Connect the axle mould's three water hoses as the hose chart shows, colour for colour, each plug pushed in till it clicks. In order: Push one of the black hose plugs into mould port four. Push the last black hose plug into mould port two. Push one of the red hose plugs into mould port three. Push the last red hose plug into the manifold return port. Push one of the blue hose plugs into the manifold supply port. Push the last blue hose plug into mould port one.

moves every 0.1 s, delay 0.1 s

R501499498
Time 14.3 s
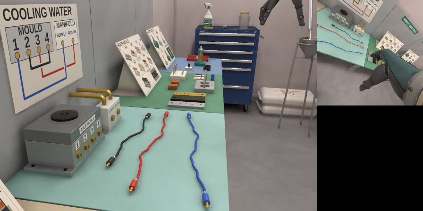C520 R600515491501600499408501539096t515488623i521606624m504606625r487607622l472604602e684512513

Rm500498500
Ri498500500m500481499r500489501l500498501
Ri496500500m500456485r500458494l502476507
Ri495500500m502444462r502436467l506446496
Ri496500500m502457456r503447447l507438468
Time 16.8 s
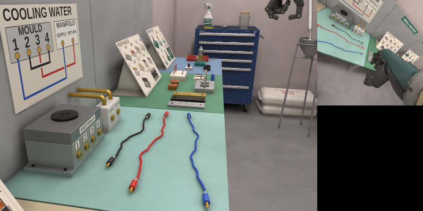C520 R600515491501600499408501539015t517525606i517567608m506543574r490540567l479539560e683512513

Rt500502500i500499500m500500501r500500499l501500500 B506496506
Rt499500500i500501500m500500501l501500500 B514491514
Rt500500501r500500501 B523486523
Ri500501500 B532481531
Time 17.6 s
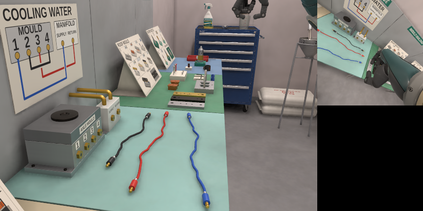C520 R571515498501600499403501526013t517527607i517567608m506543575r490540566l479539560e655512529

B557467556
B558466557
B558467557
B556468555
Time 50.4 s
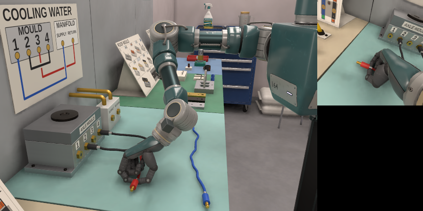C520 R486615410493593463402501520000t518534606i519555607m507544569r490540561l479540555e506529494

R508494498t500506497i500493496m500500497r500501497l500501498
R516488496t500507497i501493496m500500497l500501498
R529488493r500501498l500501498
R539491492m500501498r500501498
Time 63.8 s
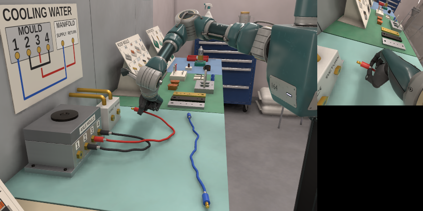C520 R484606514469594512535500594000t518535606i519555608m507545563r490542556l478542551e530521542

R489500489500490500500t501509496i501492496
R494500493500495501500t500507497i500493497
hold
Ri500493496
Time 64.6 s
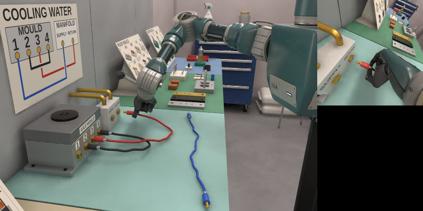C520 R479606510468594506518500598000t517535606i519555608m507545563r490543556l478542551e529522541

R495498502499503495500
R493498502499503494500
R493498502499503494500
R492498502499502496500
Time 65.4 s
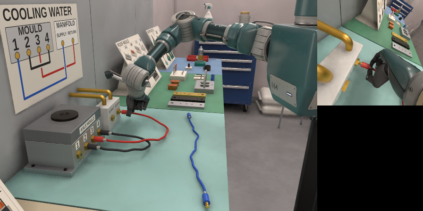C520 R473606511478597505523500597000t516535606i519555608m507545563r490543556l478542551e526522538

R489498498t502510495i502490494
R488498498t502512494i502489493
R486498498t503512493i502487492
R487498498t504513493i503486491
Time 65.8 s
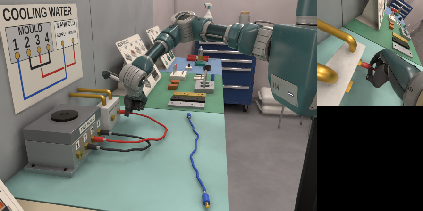C520 R471606511478597506524500597000t516536606i520556608m507545563r490543556l478542551e525522536

Rt503514493i501485491
hold
R491498499
hold
hold
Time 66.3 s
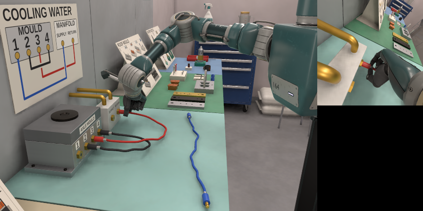C520 R470606511478597506524500597000t516537606i519556608m507545563r490543556l478542551e525523536

R496498500
R501498501
R504498501
R506498500
hold
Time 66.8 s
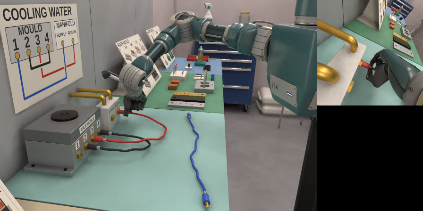C520 R471606511477597505523500597000t517537606i519555608m507545563r490543556l478542551e525522537

hold
hold
R501499499t502512493i502488492r500500501
R499499498t501506497i501495496m500499505r500499504l500499501
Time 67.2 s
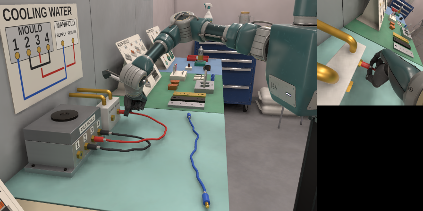C520 R471606511477597505523500597000t517536606i519555608m507545563r490543556l478542551e526522538

R499495498t500499500i499503499m499500507r500497509l500499504
R500491499i499504499m499499510r500499506l501498505
R503485500t500493500i498509499r500499503
R509481499500502500500t501490501i499511499m500499504r500500502l500499502
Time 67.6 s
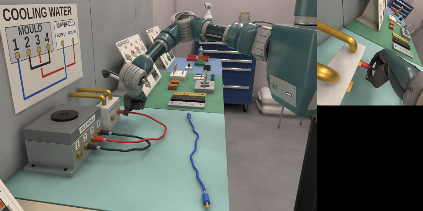C520 R471605511477597505523500597002t517534607i518559608m506545570r490540563l478540554e526522537

R519481499500510501500i499508500r500499503l500500502
R528482501501519502500t500497500i499503500m500500501r500500502l500500502e506493505
R536489502501524502500i500499500r500500502
R540496503501526502500l500500502
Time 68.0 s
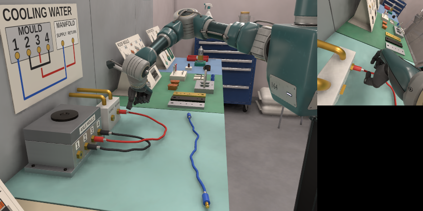C520 R476598511477597507532500595015t518525608i517568607m506544574r490540565l478540557e529519540

R542501504502527502500i500499500
R543501504502527502500
R543501504502527502500
R543502504502527501500
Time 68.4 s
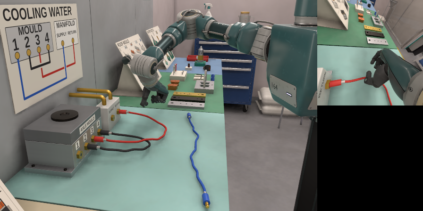C520 R494596514478596520568500573013t517527607i517567607m506544574r490540566l478540559e532521544

R542503504502527501500e515505514
R542504504502527501500l501499500e516504513
R542508504502527501500
R540512504502527500500
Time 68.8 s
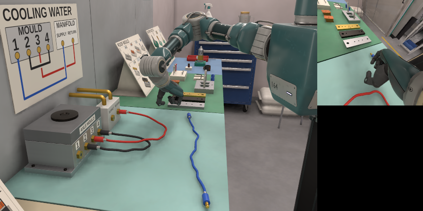C520 R512597516485594530591501542013t517527607i517567608m506544574r490540566l478539559e539523550

R536515504502526500500
R531517503502523500500
R525516502502515500500
R517513501501508500500
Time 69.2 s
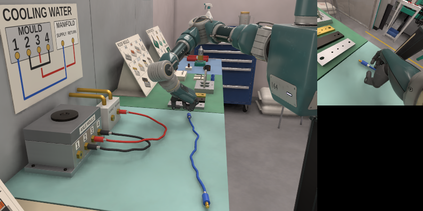C520 R528603519497593537600501506013t517527607i517567608m506544574r490540566l479539559e546527555

R509507500
hold
hold
hold
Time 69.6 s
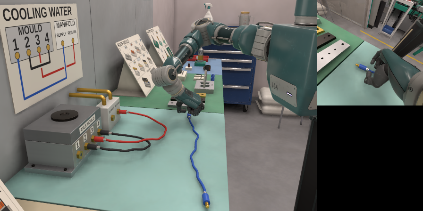C520 R532606519500593538600501499013t517527607i517567608m506544574r490540566l479539559e548529557

hold
R502504501500501500500
R502509503
R502514503500501500500
R502515502500501500500
R502514500
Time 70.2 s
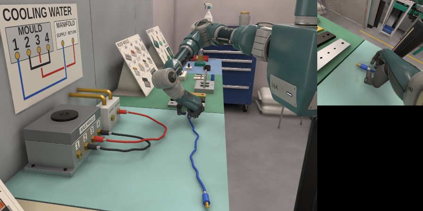C520 R532609520500593538600500498013t517527607i517567608m506544574r490540566l479539559e548530557

R501511499
R500506499
hold
hold
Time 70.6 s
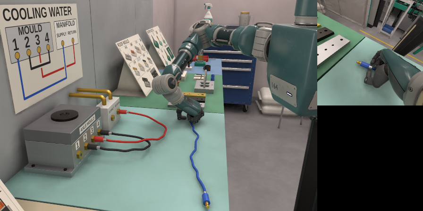C520 R533614520501593538600500498013t517527606i517567607m506544574r490540566l479539559e547531556

R501500500
Rt500502500i500498500
Rt500505500i500496500
hold
Ri500496500
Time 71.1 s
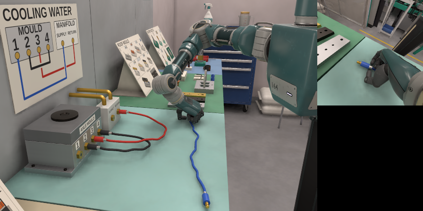C520 R533614521501593538600500498009t518530606i518565607m506544574r490540566l479539559e547531556

Ri501496500
Ri501496500
Rt500502500i501496500
Rt500503500i500496500
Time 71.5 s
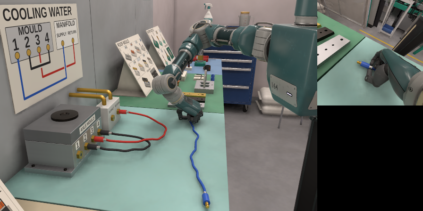C520 R533614521501593537600500498005t518532606i519561607m506544574r490540566l479539559e547531556

R501499499i500496501
Rt500503501i500496501
Rt500499500i499500500
Rt500502498i500497498m500500499r500500498
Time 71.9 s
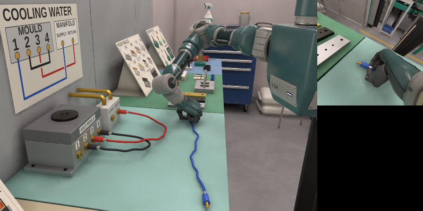C520 R533614521501593537600500497001t518534607i519557609m506544574r490540566l479539559e547531556

Rt501505496i501495496m500500497r500500497l500500498
Rt501508496i502493496l501500497
Rt501506497i501495497m500500497r500500497
Rt500504499i500496499m500500497r500500497l501501497
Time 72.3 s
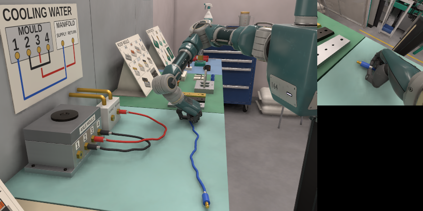C520 R533614521501593537600500497000t518535605i519556607m506544572r490540564l479539557e547531556

Rt500503499i500497499m500500497r500500497
Rm500500497r500500497l500500498
Ri501496499m500500497r500500497l500500498
R501498499t501505498i501495498m500500497l500501498
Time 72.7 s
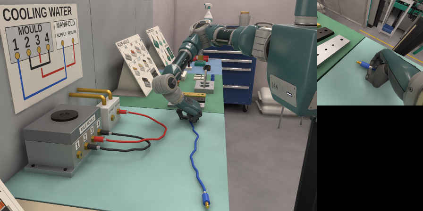C520 R533614521501593537600500498000t518535606i519556607m506544568r490540560l479539554e547531556

R499491498500498500500t501506497i501494497m500500497r500501498
R496482497500495500500t501507497i501494497m500500497r500501498l500501499e500492499
R492471495500487500500l500501499
R488464492500479500500m500501498r500501498l500501499
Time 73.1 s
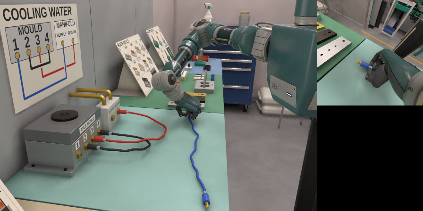C520 R531609520499593537600500503000t518535606i519556608m506544564r490541558l479541552e547530556

R479467488499475500500i501493497l500501499
R470475484499473500500t501509496i501492496r499501499
R463486480500472500500i502491495r499501499
R459494478500472500500i502491495
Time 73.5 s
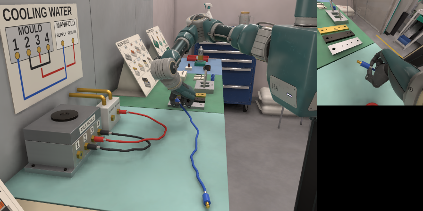C520 R520597515486594532592501539000t518535606i519556608m506545563r490542556l478542551e542525552

R459498478500472499500t501510495r500501499e471491474
R459499478500472499500t501511494i500490494e474491474
R459499478500472500500t501512493i500489493e479491477
R459499478499472500500t502514492i502487492
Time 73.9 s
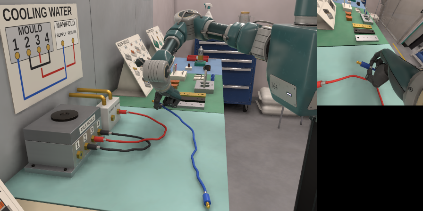C520 R502597505476594524569499573000t518536606i519555608m506545563r490543556l478542551e529521541

R458499478499472500500i502487492
R459501479500472500500
R463509483500474500500
R469518488500477500500
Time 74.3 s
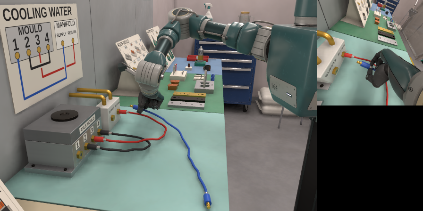C520 R484597496469595512535500594000t517536605i519555607m506545563r490543556l478542551e522519532

R479521494499486500500
R489519498
R497511500500499501500
R501504500
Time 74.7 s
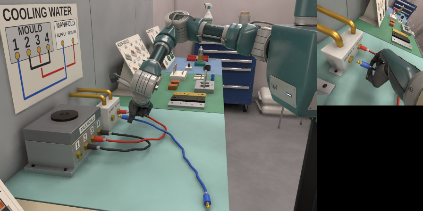C520 R475606493469595506518500598000t517536605i519555607m506545563r490543556l478542551e519522528

R502500500
hold
hold
R499499500499502498500
R497499500499503496500
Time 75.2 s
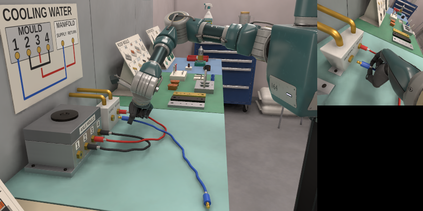C520 R476606494468595506518500598000t517536605i519555607m506545563r490543556l478542551e519522528

R495499500498504493500
R494499500498505492500
R494498500499504494500
R494499500500503497500
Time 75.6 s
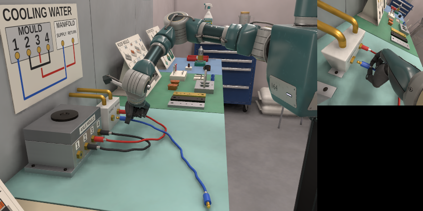C520 R474606494476597505523501597000t517536605i519555607m506545563r490543556l478542551e518523527

R493499500500501499500
R492499501
R492499500
R491499500
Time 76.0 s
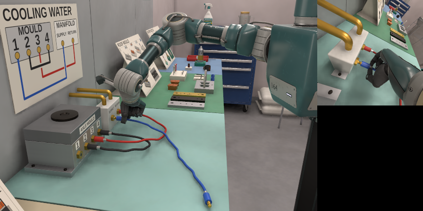C520 R471606494480598505526500597000t517536605i519555607m506545563r490543556l478542551e517523525

R490499499
R490499499
R488498499
R487498500
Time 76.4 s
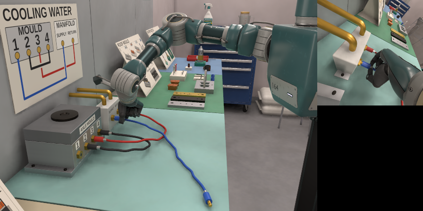C520 R469606494481598506526500596000t516537605i519556608m506545563r490543556l478542551e516524524

R488498500
hold
hold
R496498500
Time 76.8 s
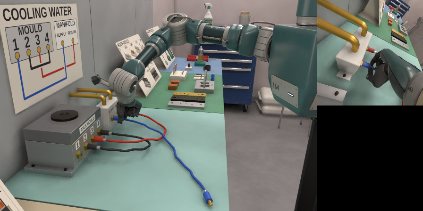C520 R467606495481598506527500596000t515537605i519556608m506545563r490543556l478542551e516524523

R501498501
R504498500e502495503
R506498499
R506498499
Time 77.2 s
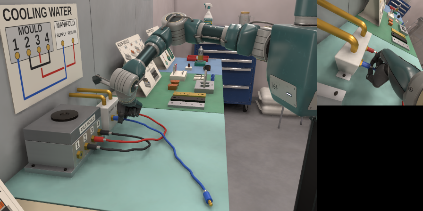C520 R468606495480598505526500597000t516537605i519556608m506545563r490543556l478542551e516523524

hold
hold
R501499499t502511495i503488493m500500501r500500501
R499499499t501505498i501495497m500500502r500499504l501499503
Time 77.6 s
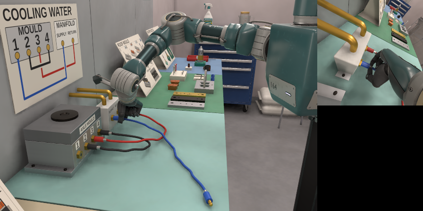C520 R468606495480598505526500597000t517537605i519556608m506545563r490543556l478542551e517522524

R499496499t501498501i500503500m500500506r500498508l501498507
R500491499t501497501i500504500m500499506r500499506l500498505
R503485498t501491502i499510499m500499505
R508480495500498500500t501490501i499511499m500500503r500500502l500500502
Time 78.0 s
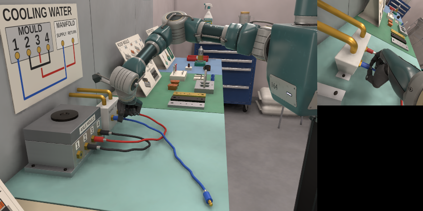C520 R468604495480598505526500597002t517534606i518559608m506544569r490541563l479540557e517522524

R516480484500490501500i499507500m500500502r500500502
R524481472501481502500t500498499i500502500m500500505r500500502
R528488462501476502500i500499500r500500502l500500501
R529496456500474502500r500499501
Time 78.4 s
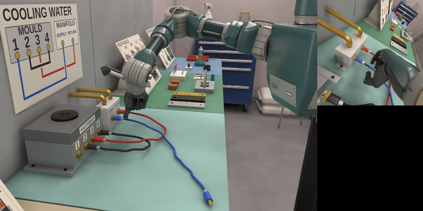C520 R475596487477597502508500600015t518526607i518568608m506544573r490541565l479540558e518517526

R530501454500473502500r500499501
R530501454500472502500i500499500e492494483
R530501454499473502500e491494479
R530500454499473502500
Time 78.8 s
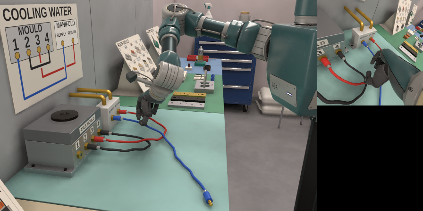C520 R487596467476597492468499595013t518527606i518567607m506544575r490540566l478540559e516515520

R530500454499473502500
R529500454498473502500
R529501454498473502500
R530501454498473502500
